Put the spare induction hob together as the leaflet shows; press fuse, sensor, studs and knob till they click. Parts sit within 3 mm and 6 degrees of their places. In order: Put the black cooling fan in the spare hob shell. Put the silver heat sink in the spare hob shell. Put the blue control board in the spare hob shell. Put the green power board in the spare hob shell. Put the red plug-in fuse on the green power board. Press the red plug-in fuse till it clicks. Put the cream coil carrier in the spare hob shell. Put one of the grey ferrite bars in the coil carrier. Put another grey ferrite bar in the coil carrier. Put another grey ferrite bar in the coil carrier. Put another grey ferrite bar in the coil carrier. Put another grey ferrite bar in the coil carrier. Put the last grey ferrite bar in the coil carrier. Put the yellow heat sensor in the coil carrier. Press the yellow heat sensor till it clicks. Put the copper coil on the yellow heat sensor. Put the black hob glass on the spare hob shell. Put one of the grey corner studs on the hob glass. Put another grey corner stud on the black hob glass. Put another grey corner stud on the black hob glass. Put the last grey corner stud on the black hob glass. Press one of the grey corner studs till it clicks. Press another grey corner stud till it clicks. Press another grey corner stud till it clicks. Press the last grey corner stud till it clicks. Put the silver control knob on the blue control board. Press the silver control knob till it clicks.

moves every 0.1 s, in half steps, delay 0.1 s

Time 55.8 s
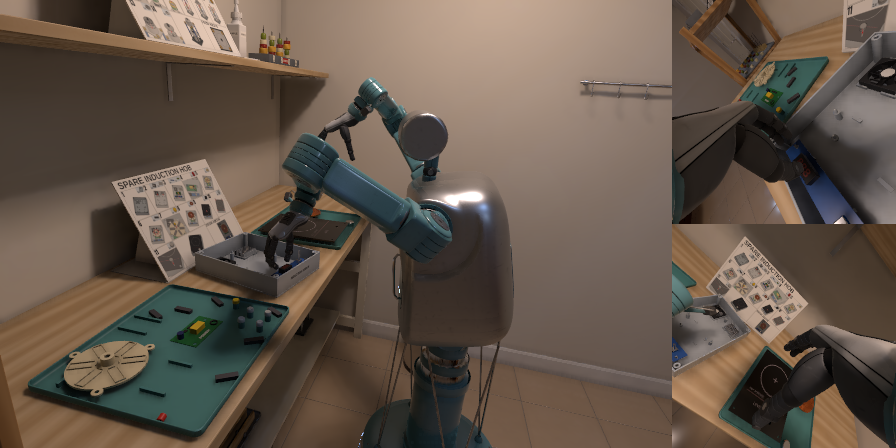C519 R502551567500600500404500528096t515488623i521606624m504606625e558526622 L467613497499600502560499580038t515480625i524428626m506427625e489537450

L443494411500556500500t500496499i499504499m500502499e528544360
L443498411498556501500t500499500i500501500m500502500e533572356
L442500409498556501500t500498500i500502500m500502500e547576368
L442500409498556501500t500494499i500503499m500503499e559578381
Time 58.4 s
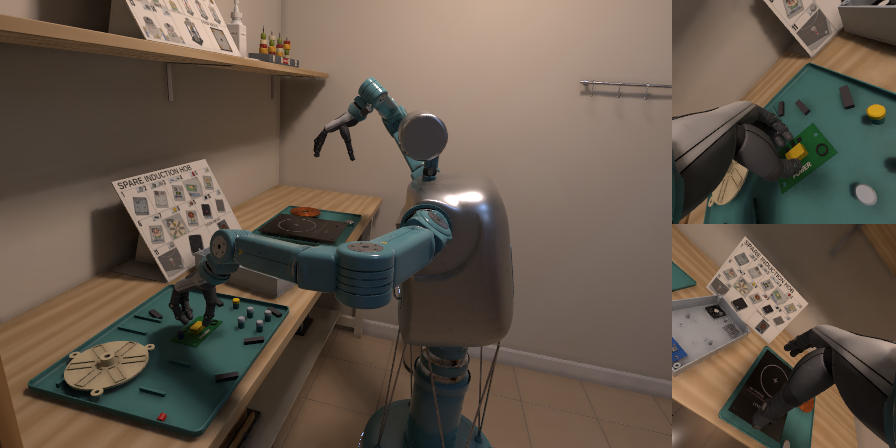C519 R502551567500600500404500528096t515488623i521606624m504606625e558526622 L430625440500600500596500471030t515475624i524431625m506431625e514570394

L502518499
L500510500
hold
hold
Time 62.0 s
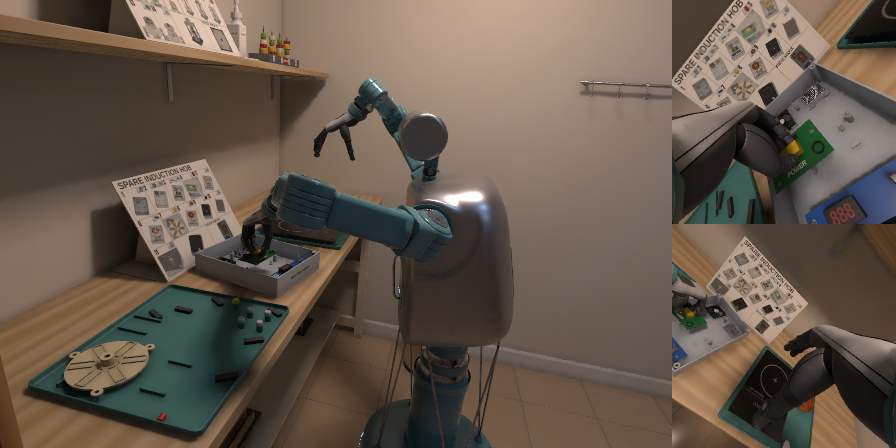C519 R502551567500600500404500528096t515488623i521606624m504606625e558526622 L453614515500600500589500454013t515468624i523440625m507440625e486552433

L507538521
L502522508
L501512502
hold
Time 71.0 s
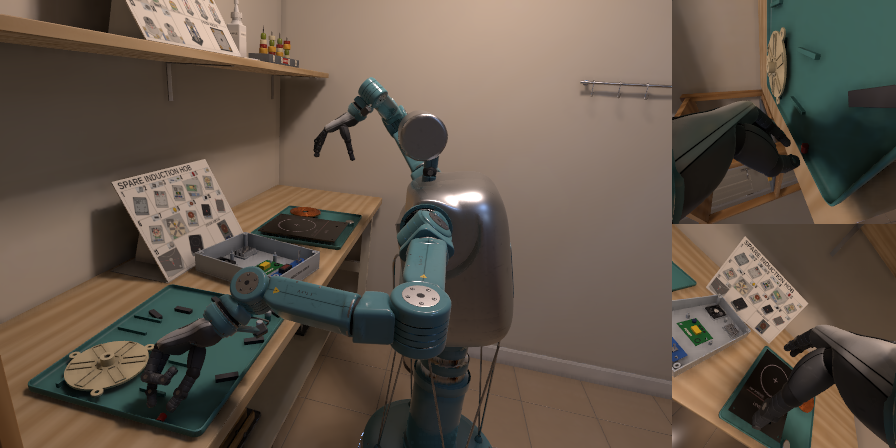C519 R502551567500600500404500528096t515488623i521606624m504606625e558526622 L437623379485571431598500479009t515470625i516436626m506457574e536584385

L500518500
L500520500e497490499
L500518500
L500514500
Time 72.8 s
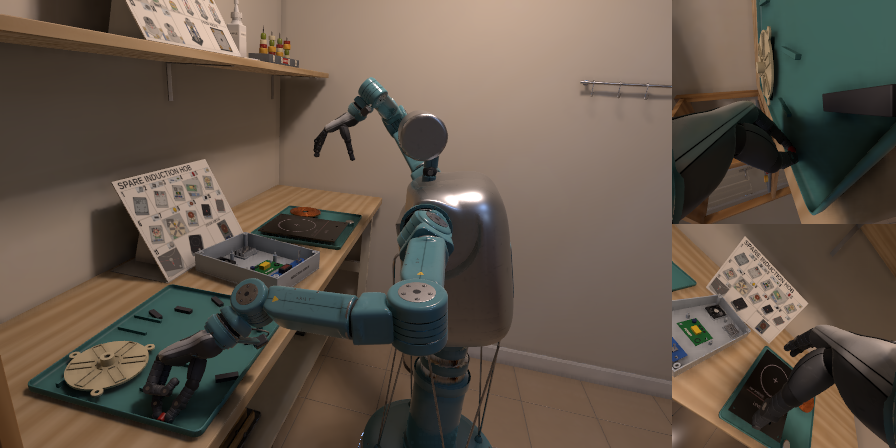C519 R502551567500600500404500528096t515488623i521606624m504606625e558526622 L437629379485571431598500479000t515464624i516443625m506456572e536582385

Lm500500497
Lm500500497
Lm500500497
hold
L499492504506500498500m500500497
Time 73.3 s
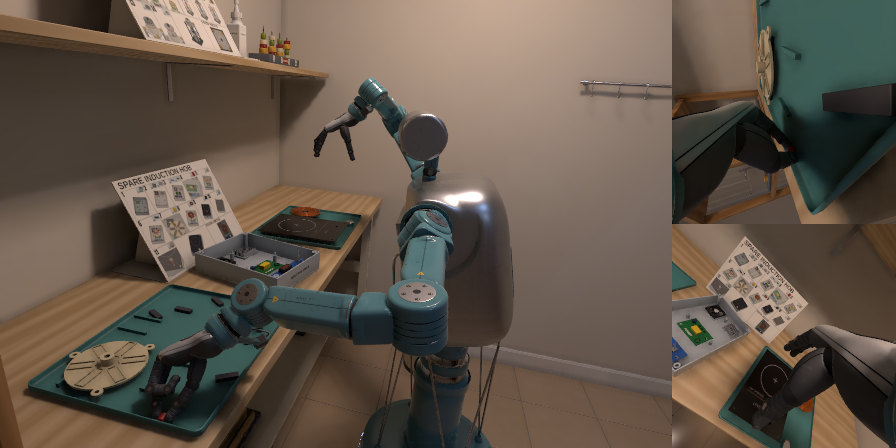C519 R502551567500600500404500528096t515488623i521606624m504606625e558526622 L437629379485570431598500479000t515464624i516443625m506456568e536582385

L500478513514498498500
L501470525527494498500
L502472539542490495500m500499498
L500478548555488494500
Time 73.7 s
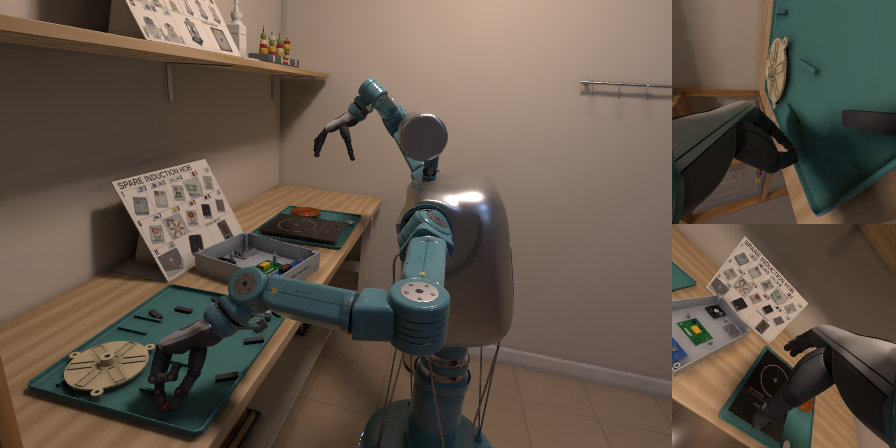C519 R502551567500600500404500528096t515488623i521606624m504606625e558526622 L437625383488580442598501482000t515464624i516443625m506456566e536582385

L500484552560488496500
L501490552562486498500
L503494551563486499500
L503498551561488500500
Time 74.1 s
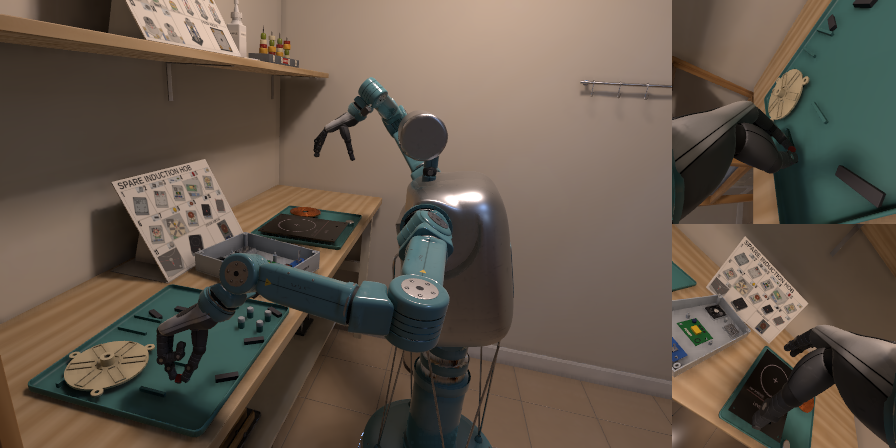C519 R502551567500600500404500528096t515488623i521606624m504606625e558526622 L438622396495598481600504493001t515464624i516443625m506455565e534581385

L505500551561488502500
L506502553562488504500e520522498
L506506553561488506500e520526498
L504508553561488508500e525528499
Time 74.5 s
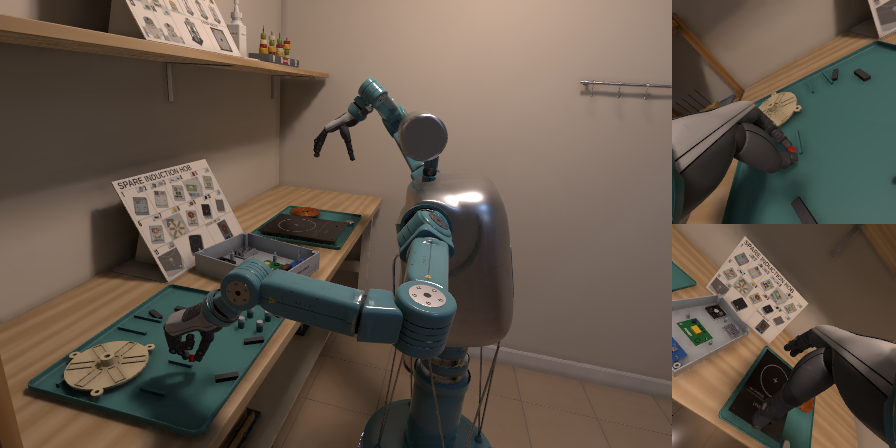C519 R502551567500600500404500528096t515488623i521606624m504606625e558526622 L439623409492596526600507504001t515464624i516443625m506455565e537583384

L505510551559488509500
L505510544551488509500t502492498i501507498
L504514534538492507500t502493498i501506498m500500499
L503512524525496505500
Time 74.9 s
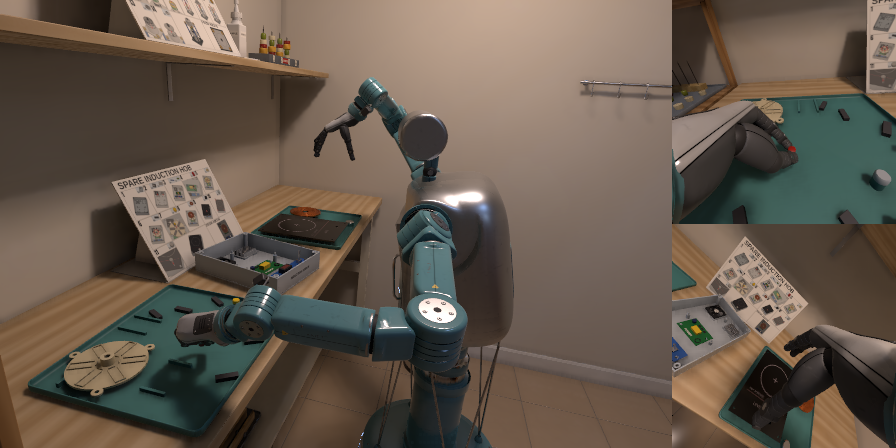C519 R502551567500600500404500528096t515488623i521606624m504606625e558526622 L440624421483578560598509516001t516464624i516442625m506455565e543589384

L502510512516498503500e508502500
L502508506507498502500t500493498e506494498
L501506502
L500504500500500500500
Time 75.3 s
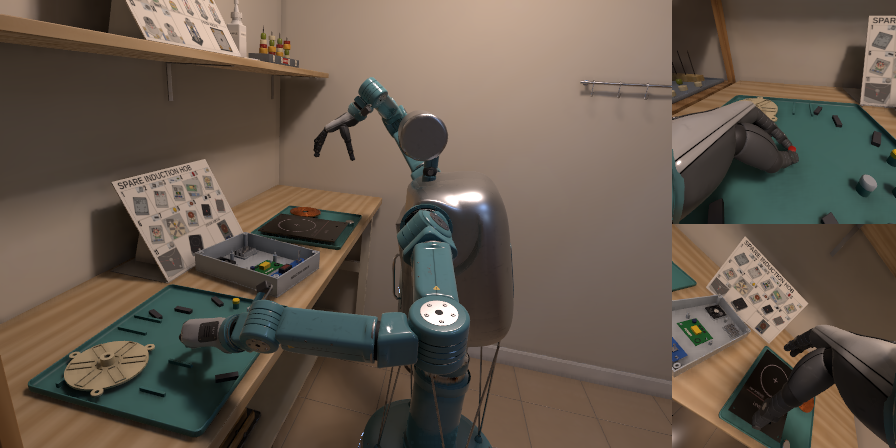C519 R502551567500600500404500528096t515488623i521606624m504606625e558526622 L440626423480571567598509519001t516464624i516442625m507455564e544590384

L500502500
L500500500
hold
hold
L500504500
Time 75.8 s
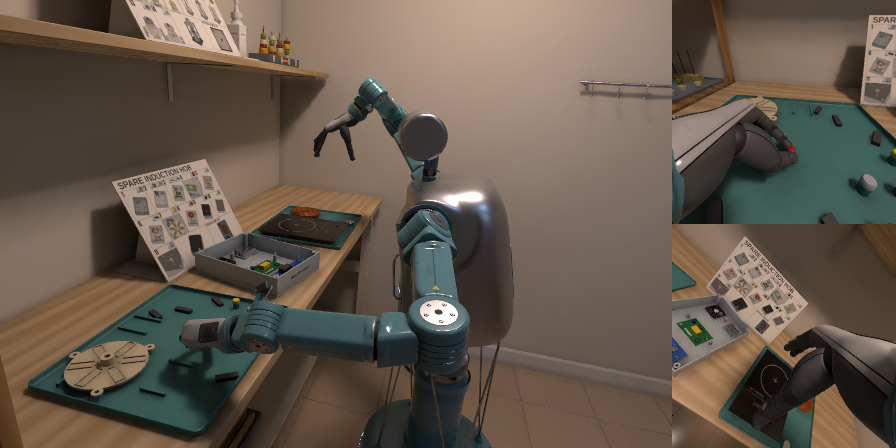C519 R502551567500600500404500528096t515488623i521606624m504606625e558526622 L440626424480571567598509519001t516464624i516442625m507455564e544590384

L500508500
L500510500
L500510500
L500510500e497492499
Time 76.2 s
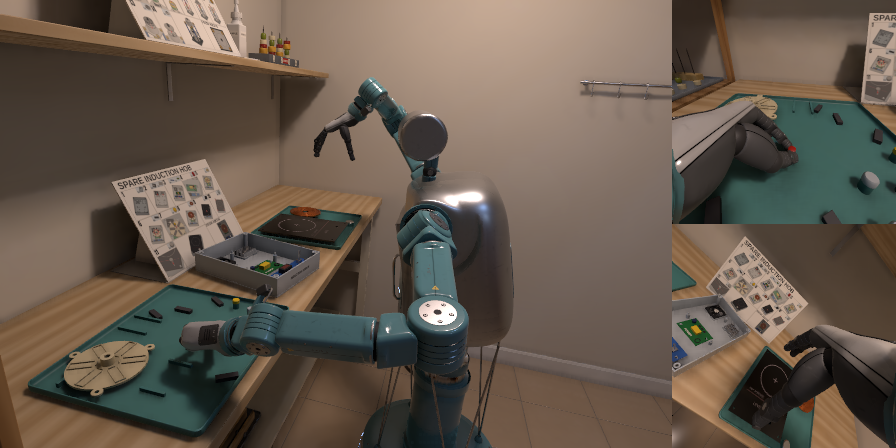C519 R502551567500600500404500528096t515488623i521606624m504606625e558526622 L440628424480571567598509519001t516464624i516442625m507455564e544590384

L500508500e499488498
hold
Lt501492498i501508498
Lt501491497i501509497
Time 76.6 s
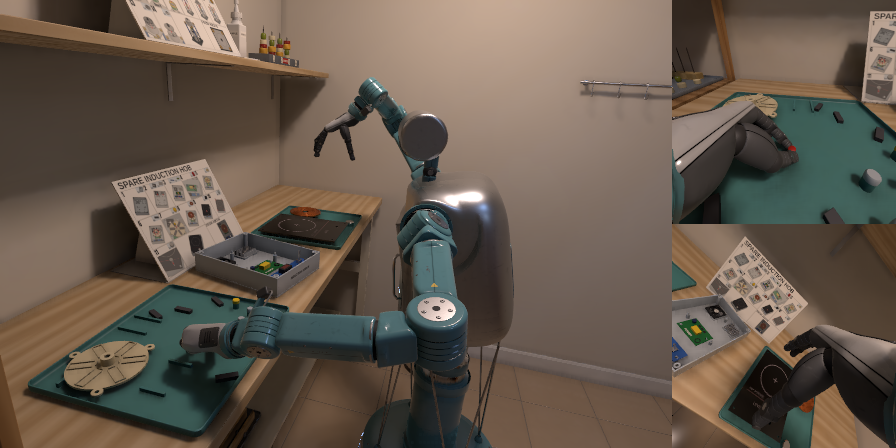C519 R502551567500600500404500528096t515488623i521606624m504606625e558526622 L440629423480571567598509519000t516464624i516442625m507455564e544588384

Lt500490496i501511496
Lt500492497i501509497
Lt500497499i501503499
Lt500501500i500499500
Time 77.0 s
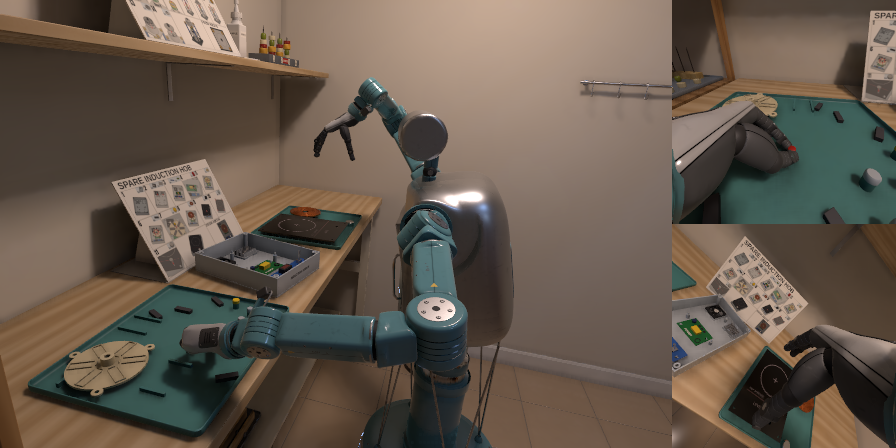C519 R502551567500600500404500528096t515488623i521606624m504606625e558526622 L440629423480571567598509519000t517464624i516442625m507455564e544588384

Lt500502500i500498500
Lt500502500i500498500
Lt499503500i500498500
Lt499507501i500495500m500500502
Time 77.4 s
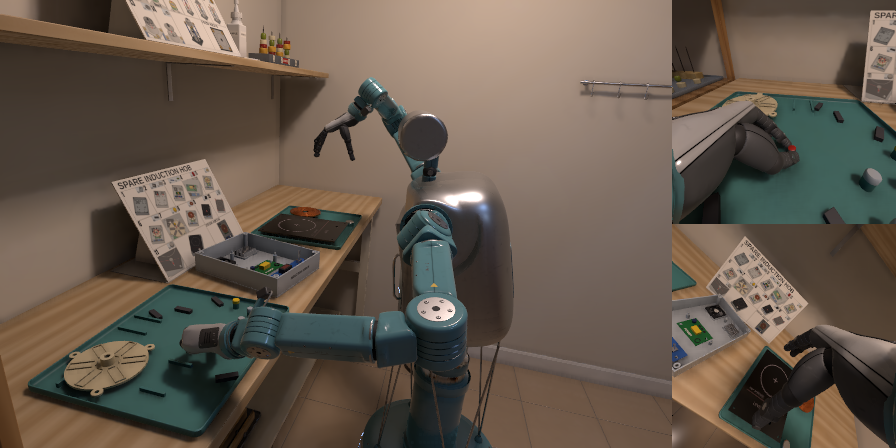C519 R502551567500600500404500528096t515488623i521606624m504606625e558526622 L440629424480571567598509519003t517465624i516439626m507455564e544588384

Lt498510501i499493500m500502504
Lt497511501i499495500m500501503
Lt496510500m500502505
Lm500502504
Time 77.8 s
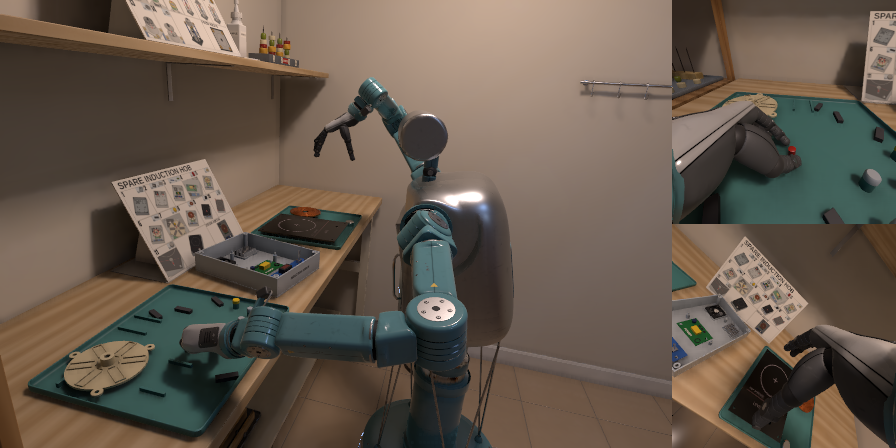C519 R502551567500600500404500528096t515488623i521606624m504606625e558526622 L440628424480571567598509519013t517473624i515433626m507457567e544588384

Lt496506500m500502504
Lm500500502
Lm500500502
Lt496503501m500499502
Lt495503501
hold
L500502500t495502500m500499501
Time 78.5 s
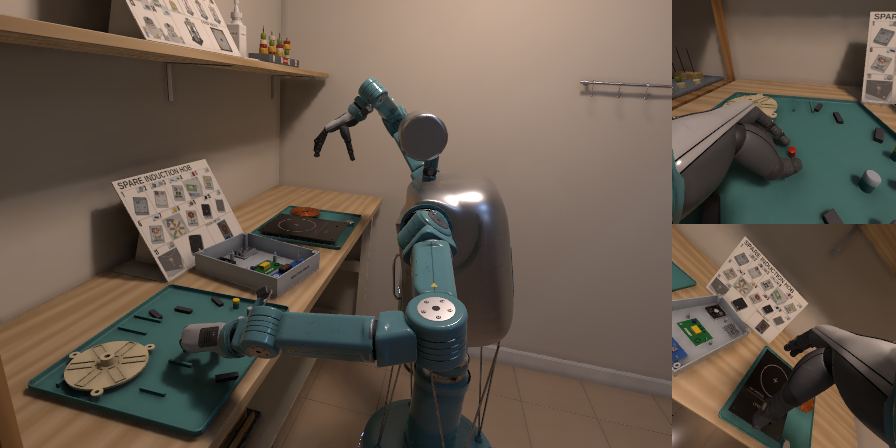C519 R502551567500600500404500528096t515488623i521606624m504606625e558526622 L440628424480571567598509519015t516475625i515433626m507458573e544588384

L500484500497500499500
L500468500491502497500t495501500m500499501
L500464506473508494500t500499500
L497474511455512489500t503497500
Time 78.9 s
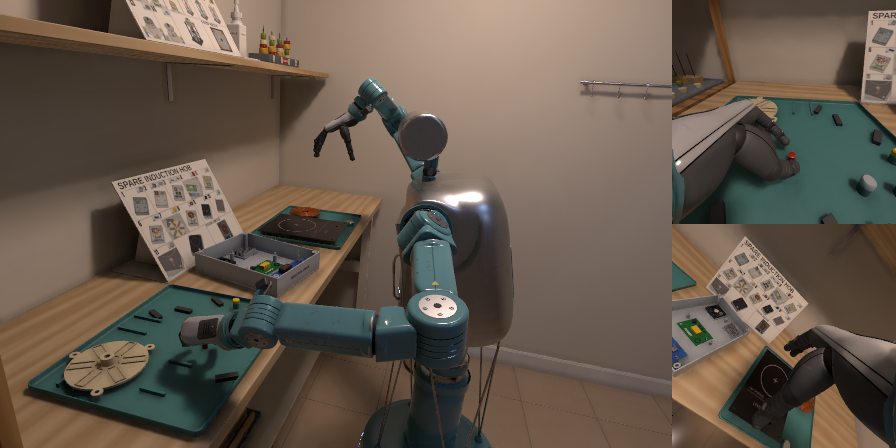C519 R502551567500600500404500528096t515488623i521606624m504606625e558526622 L440624423482575564598508517016t511476624i515433626m507457574e544587384

L495480512446512487500
L495482512444512488500
L495482512445512490500
L497486511447512491500
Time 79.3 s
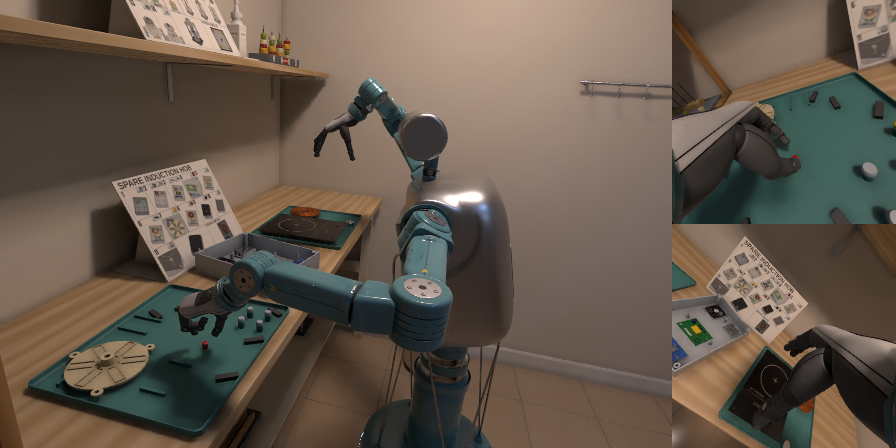C519 R502551567500600500404500528096t515488623i521606624m504606625e558526622 L440621425494595530600504505014t514474625i515433626m507457574e536580385

L499488509458508494500
L497492505472506496500
L499496504482504497500
L501498502491502499500
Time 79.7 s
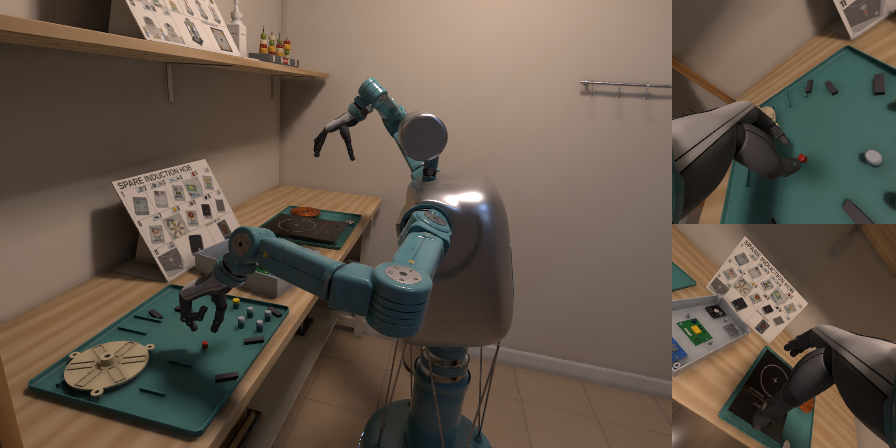C519 R502551567500600500404500528096t515488623i521606624m504606625e558526622 L439618425499600502600501499014t515474624i515433626m507457574e527576387

L501500502496502499500
L500500500
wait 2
Lt501501500i500498500m499500501
Lt500509502i500488502m499499512
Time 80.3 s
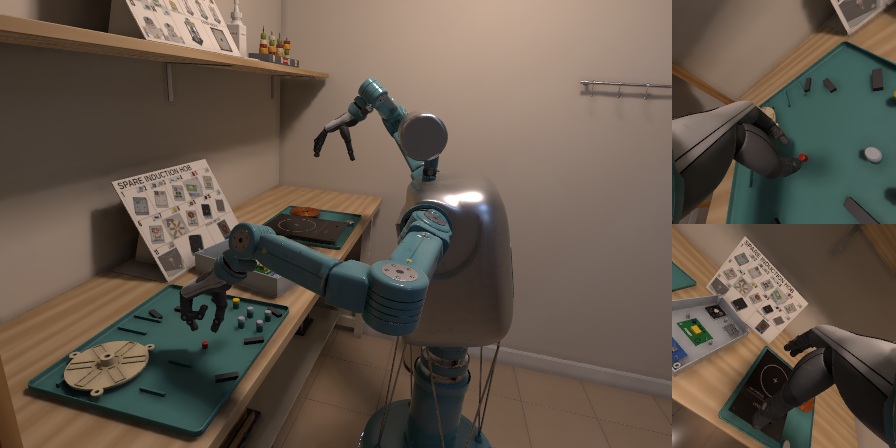C519 R502551567500600500404500528096t515488623i521606624m504606625e558526622 L439618426500600500600500498014t515474624i515433626m507457574e526576387

Lt500522502i503476502m498487534
Lt500533499i506468499m499457547
Lt501530497i506474497m498442539
Li506483496m502454518
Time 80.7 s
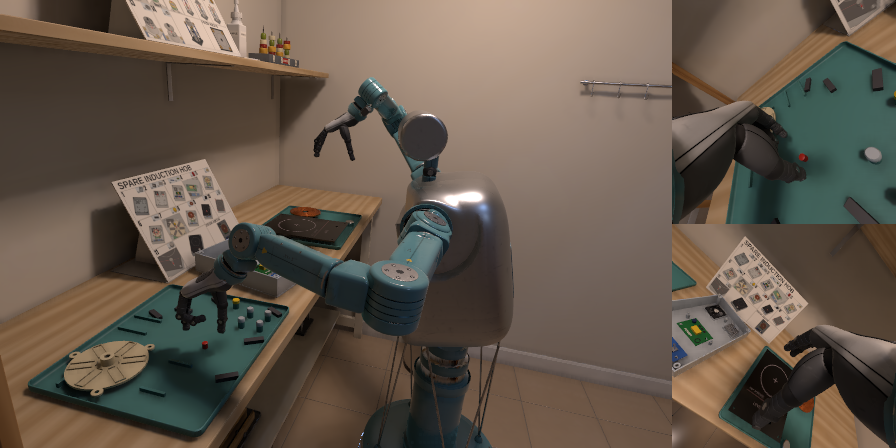C519 R502551567500600500404500528096t515488623i521606624m504606625e558526622 L439618426500600500600500498063t515498626i519406627m504435616e526576387

Lm502474503
Lt500503499i502497499m502488499
Li501499500
L500502500t500493501i501508501m500505500
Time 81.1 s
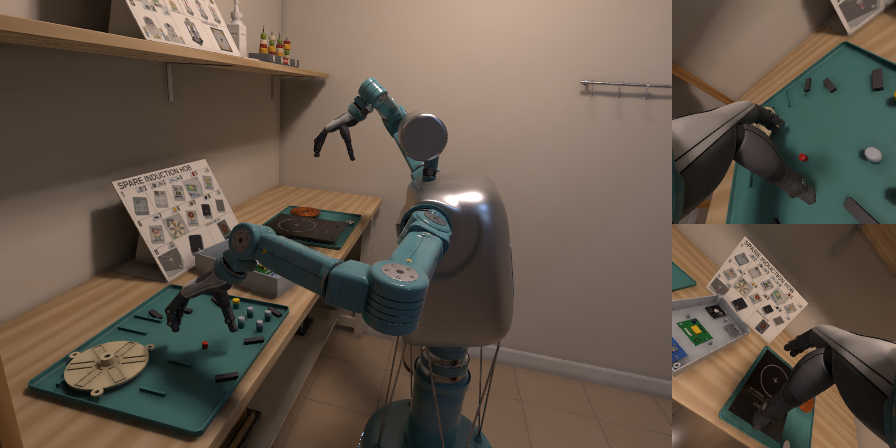C519 R502551567500600500404500528096t515488623i521606624m504606625e558526622 L439618426500600500600500498096t516511623i523394624m506397625e526576387

L500512500t500488501i500514501m500512500
L500522500t500485501i500514501m500512500
L500522500t499487500i500512500m500512500
L500514500t499488500i500513500m500512500
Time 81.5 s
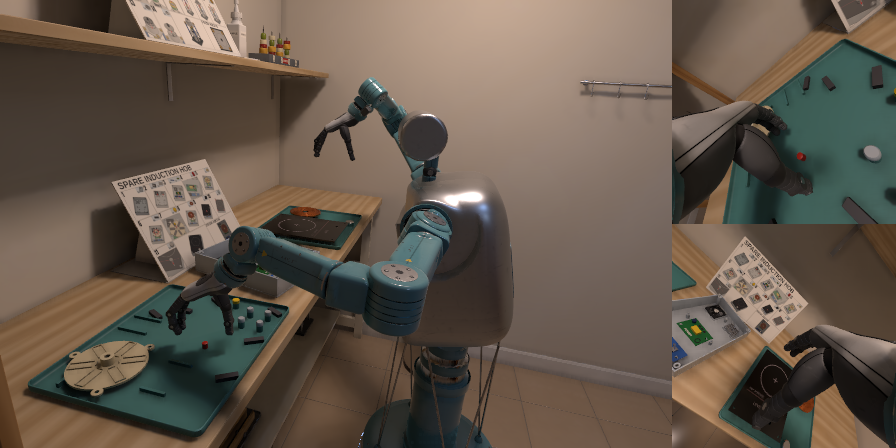C519 R502551567500600500404500528096t515488623i521606624m504606625e558526622 L439621426500600500600500498077t516499624i524408625m506406625e527576387

L500506500t500487500i500512500m500512500
L500504500t500487500i500512500m500512500
Lt500489500i500512500m500512500
Lt500490500i500512500m500512500
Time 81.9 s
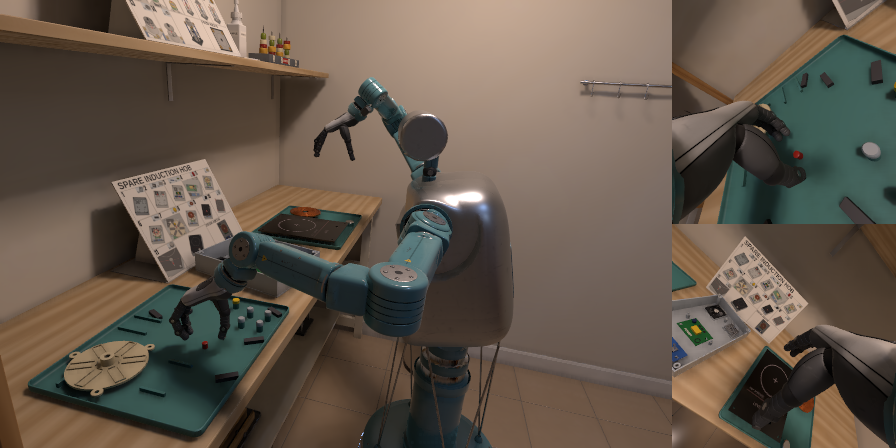C519 R502551567500600500404500528096t515488623i521606624m504606625e558526622 L439623426500600500600500498051t515486624i524421625m506419625e527576387

Lt500491500i500505500m500511500
Lt500496500i500505500m500505500
Lt500497500m500504500
Lt500500499i500501500m500501500
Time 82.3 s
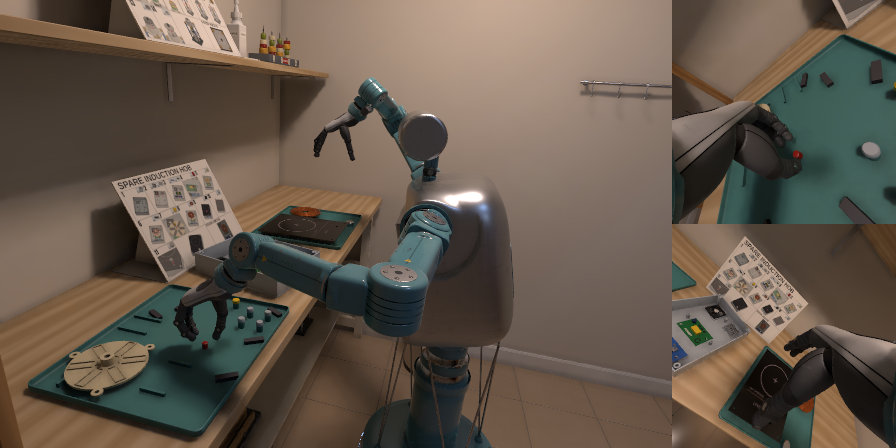C519 R502551567500600500404500528096t515488623i521606624m504606625e558526622 L439623426500600500600500498029t515475625i524431625m506432625e527576387

Lt500495499i500503499m500503499
Lt500499500i500501500m500501500
Lt500496499i500503499m500502499
Lt501493499i500504499m500503499
Lt500499500i500500501m501500500
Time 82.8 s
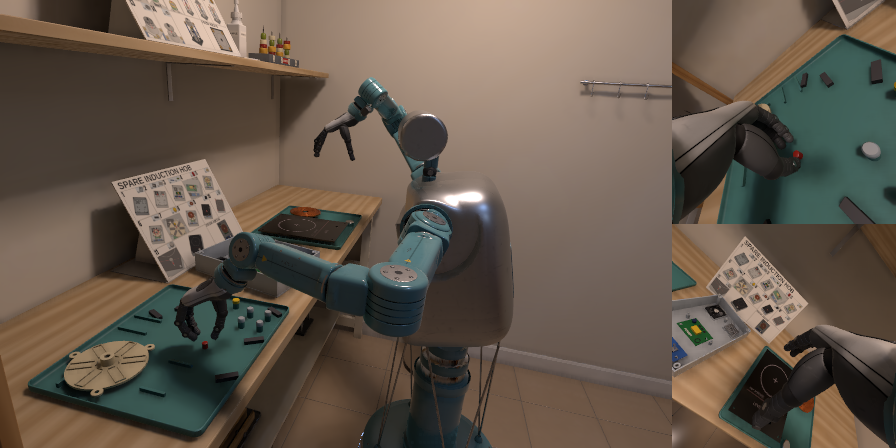C519 R502551567500600500404500528096t515488623i521606624m504606625e558526622 L439623426500600500600500498022t515472624i524435625m506434625e527576387

Lt500498500i500501500m500501500
Lt499504501i500497501m500498501
L500502500t500503501
L500508500
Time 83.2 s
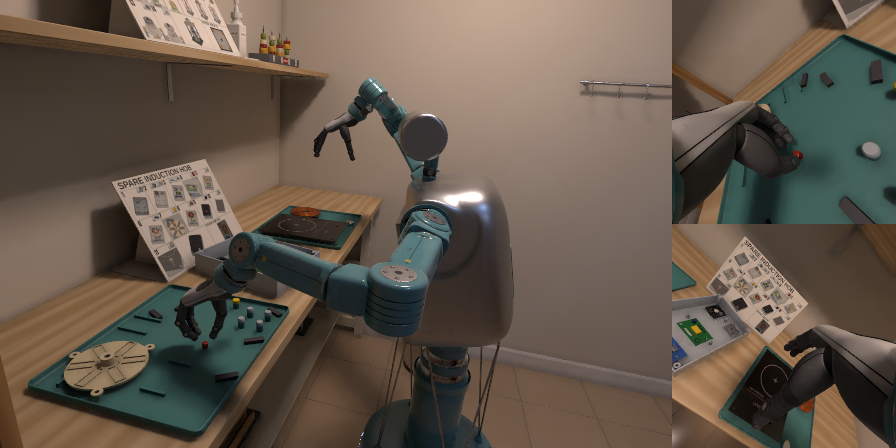C519 R502551567500600500404500528096t515488623i521606624m504606625e558526622 L439623426500600500600500498021t515471624i524435625m506435625e527576387

L500516500
L500522500
L500522500
L500516500
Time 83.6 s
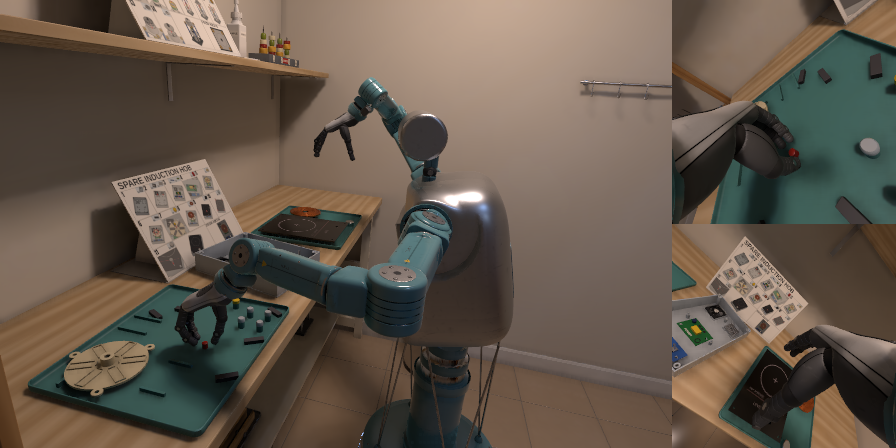C519 R502551567500600500404500528096t515488623i521606624m504606625e558526622 L439626426500600500600500498024t515473624i524434626m506434625e527577387

L500510500
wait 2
Lt500499500i500501500
Lt500494500i500506500m500505500
hold
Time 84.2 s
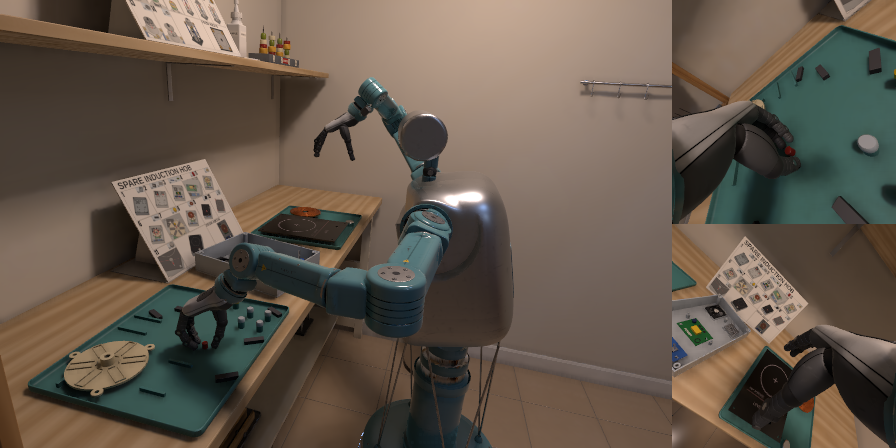C519 R502551567500600500404500528096t515488623i521606624m504606625e558526622 L439628426500600500600500498024t515473624i524434626m506434625e527577387

Lt500495500i500506500m500505500
Lt500495500i500506500m500505500
Lt500496500i500506500m500505500
Lt500495500i500506500m500505500
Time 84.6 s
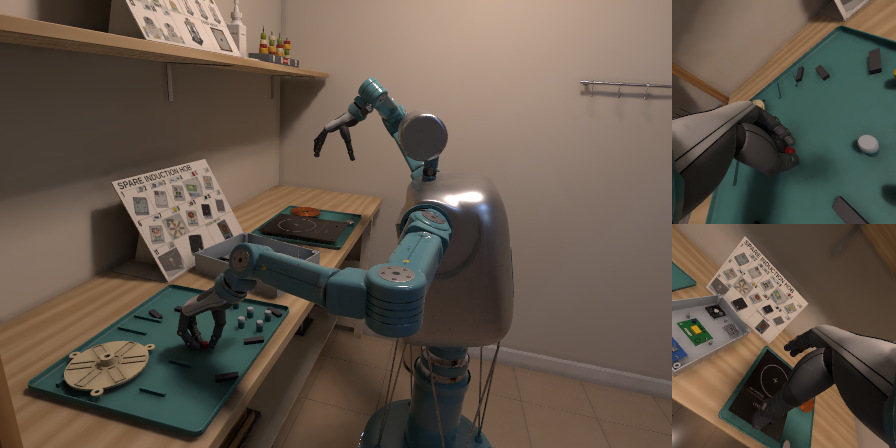C519 R502551567500600500404500528096t515488623i521606624m504606625e558526622 L439628426500600500600500498010t515466625i524442626m506441625e527577387

Lt500495500i500507500m500505500
Lt500499499i500502499m500501499
Lt500495498i499503498m500502499
Lt501490497i498503498m500503498
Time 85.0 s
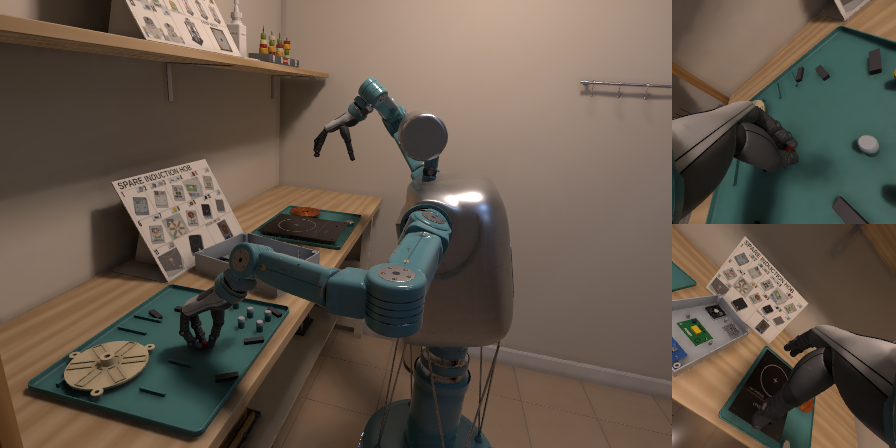C519 R502551567500600500404500528096t515488623i521606624m504606625e558526622 L439628426500600500600500498005t515465625i524446626m506443625e527577387

Lt501489496i499504498m500504498
Lt501490497
Li499506498m499505498
hold
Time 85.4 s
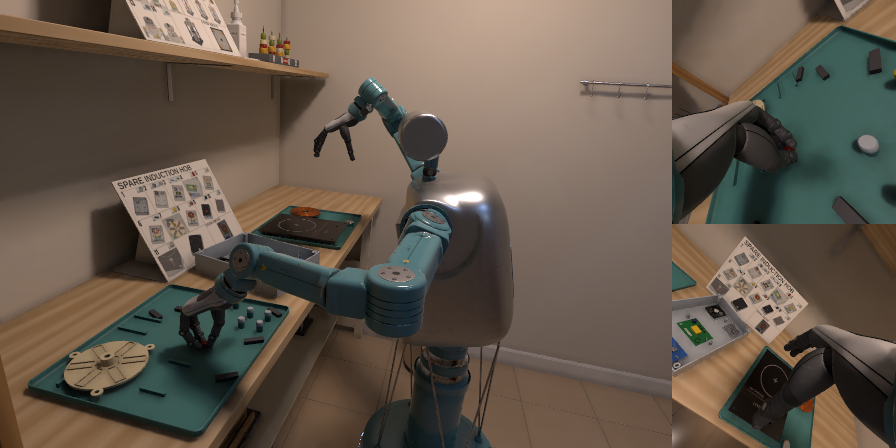C519 R502551567500600500404500528096t515488623i521606624m504606625e558526622 L439628426500600500600500498003t516462624i524446625m507443625e527577387

hold
L501488502
L502468508
L507448529500504500500
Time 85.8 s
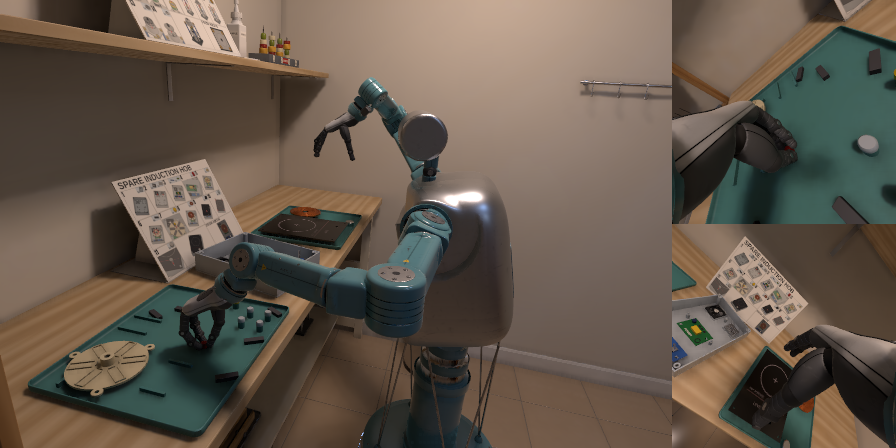C519 R502551567500600500404500528096t515488623i521606624m504606625e558526622 L439626426500600500600500498002t515462624i524447625m506444625e527577387

L514436558499510498500
L520442586499514498500
L526458603500516500500
Re500500500 L527474613500516500500e455470524
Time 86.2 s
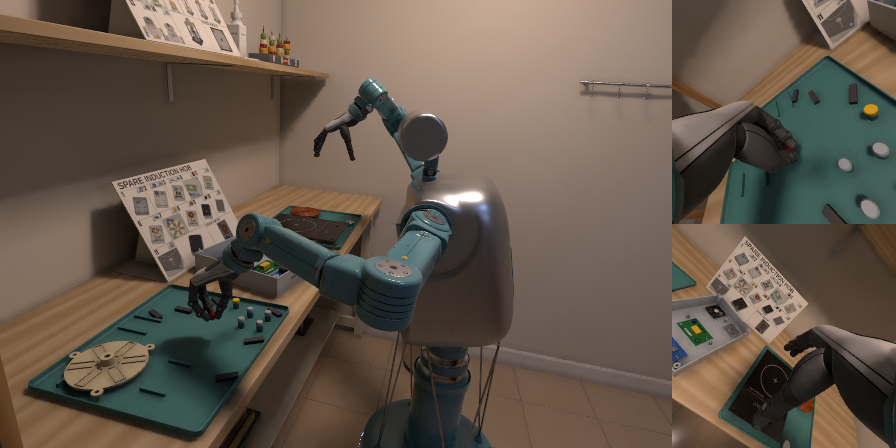C519 R502551567500600500404500528096t515488623i521606624m504606625e558526622 L442615437500600500600500492002t515462624i524447625m506444625e523574389

L528484617500516500500
L528490617500518500500
L528498617500518500500
L528500617502518499500
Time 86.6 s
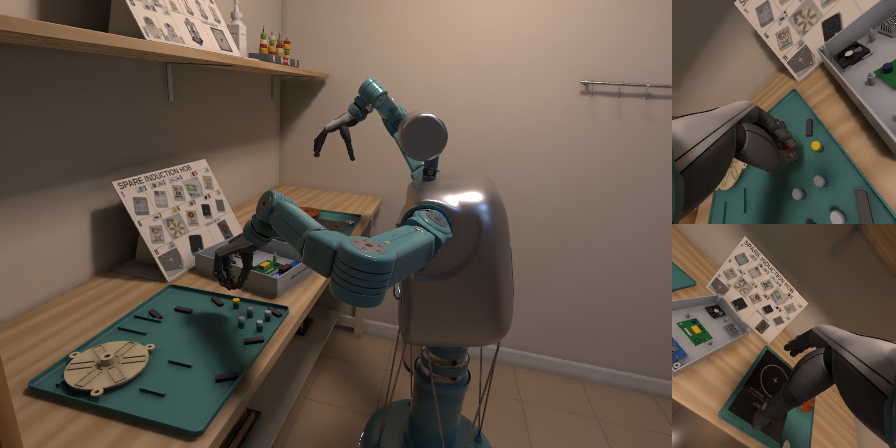C519 R502551567500600500404500528096t515488623i521606624m504606625e558526622 L449611465500600500598500478002t515462624i524447625m506444625e509566398

L528502617502518499500e435468562
L528500617500518500500e440462571
L528500617500518500500e440464577
L528506617502518499500
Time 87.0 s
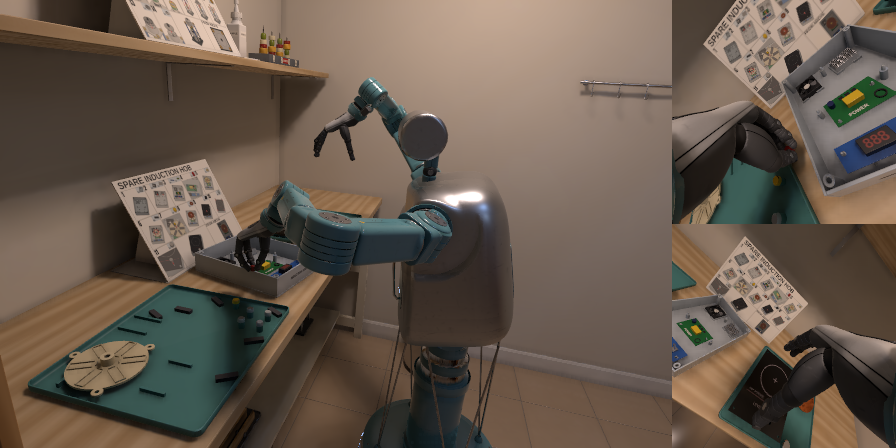C519 R502551567500600500404500528096t515488623i521606624m504606625e558526622 L454611487500600499594500467002t515462624i524447625m506444625e498561408

L528510617502518499500
L527518613500518500500
L525528607500516500500e458500595
L520536584502512499500e471506574
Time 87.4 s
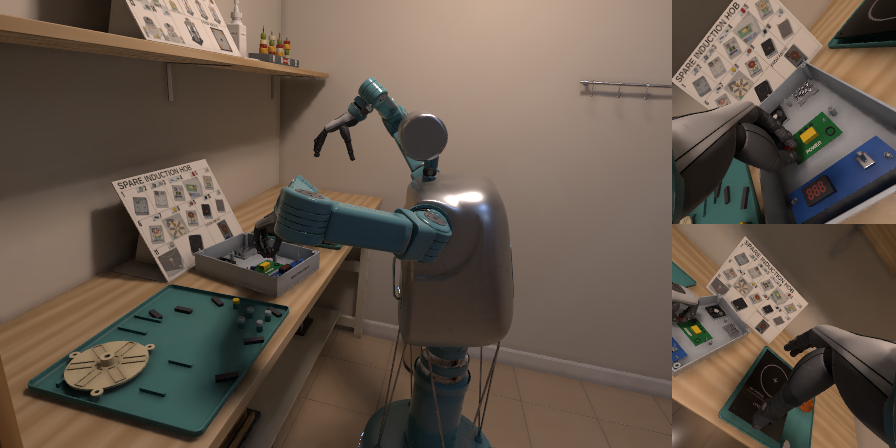C519 R502551567500600500404500528096t515488623i521606624m504606625e558526622 L461614515500600499588500453002t515462624i524447625m506444625e484557433

L512538553502508499500e481514548
L506532527e489514524
L504522511e495508510
L501512502501502502500
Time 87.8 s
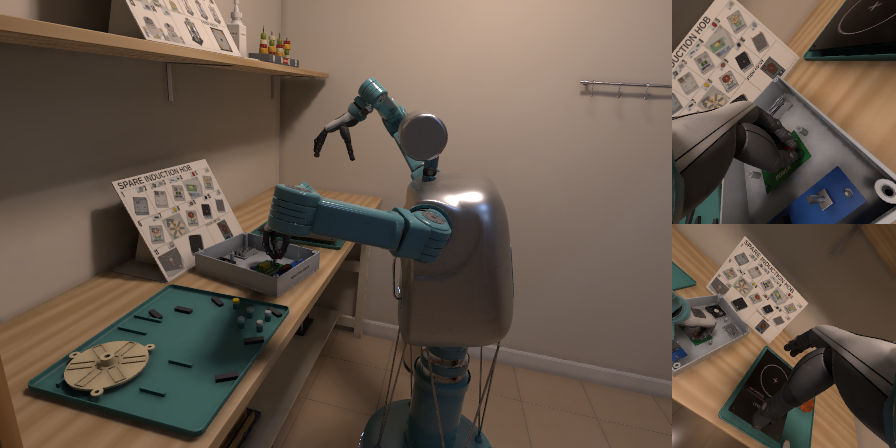C519 R502551567500600500404500528096t515488623i521606624m504606625e558526622 L463621526501600500586499449002t515462624i524447625m506444625e482559440

L500506500
L500504500
L500502500
hold
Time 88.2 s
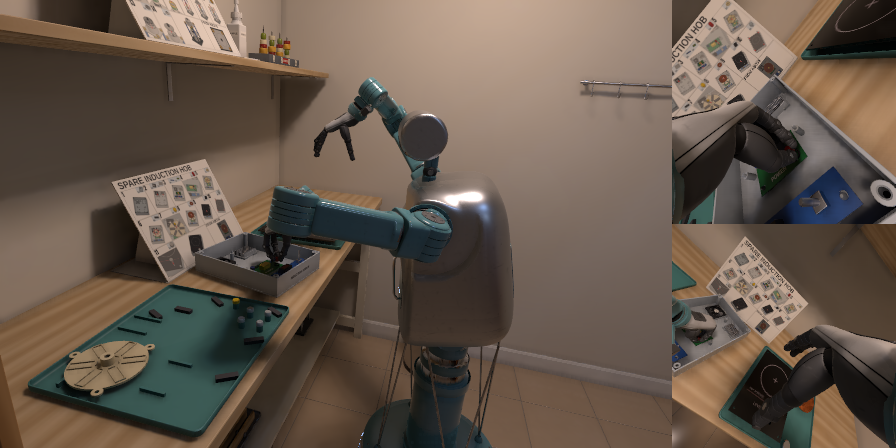C519 R502551567500600500404500528096t515488623i521606624m504606625e558526622 L464623526500600500585500448002t515462624i524447625m506444625e482560441

hold
L497502499t500492497m500505497
L496506499
L498508501
L500506500
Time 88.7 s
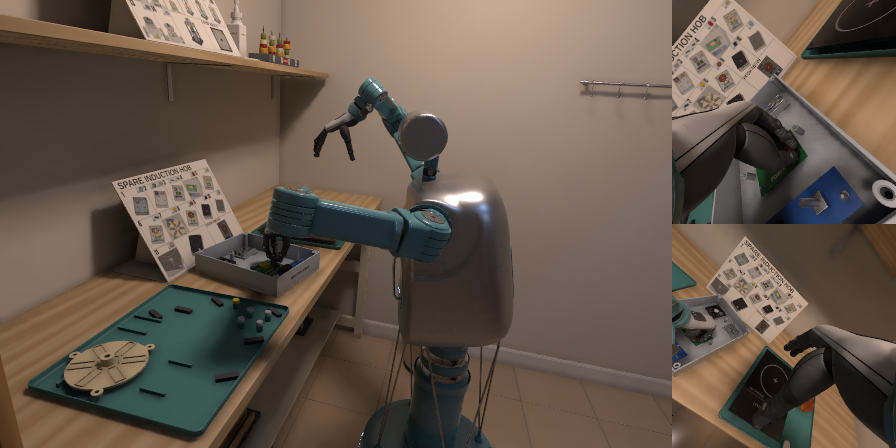C519 R502551567500600500404500528096t515488623i521606624m504606625e558526622 L463623526500600500585500448002t515463624i524447625m506444625e482560441

L500504500
hold
L500504500
L500506500
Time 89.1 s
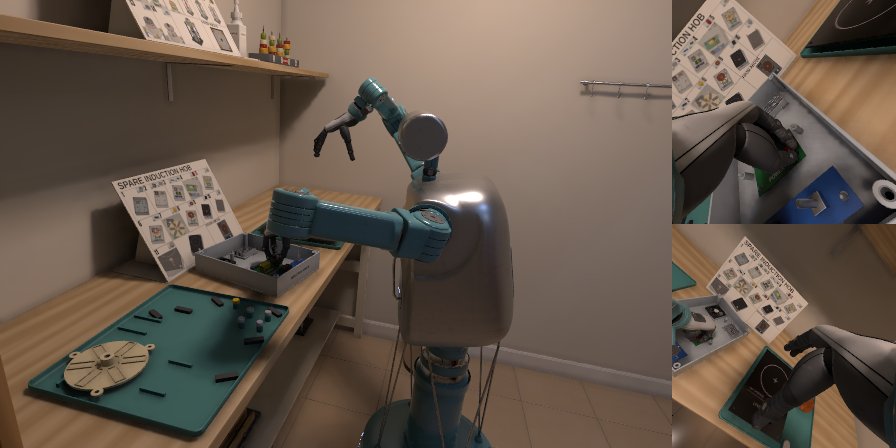C519 R502551567500600500404500528096t515488623i521606624m504606625e558526622 L463624526500600500585500448002t515463624i524447625m506444625e481561441

hold
hold
hold
Lt500496499i499502499m500502499
Lt500499500i500501500m500501500
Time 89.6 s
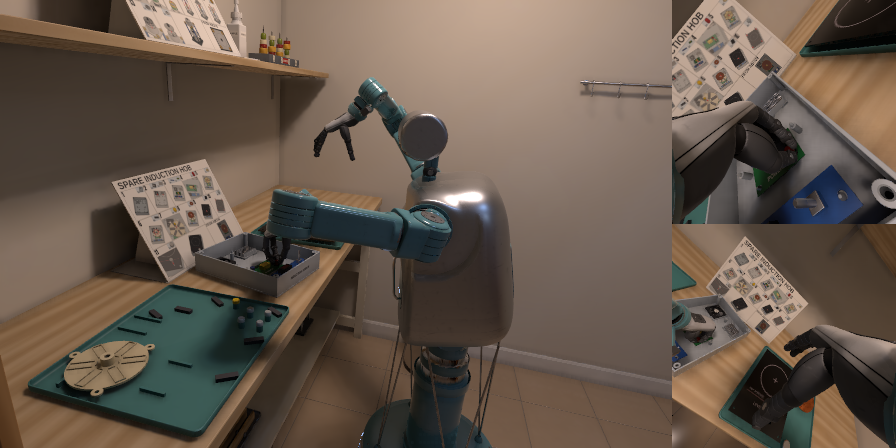C519 R502551567500600500404500528096t515488623i521606624m504606625e558526622 L463625526500600500585500448002t515463624i524447625m506444624e481562441

Lt500501500i500499500m500499500
Lt500502500i500498500m500498500
Lt500502500i500497500m500497500
Lt500503500i500497500m500497500
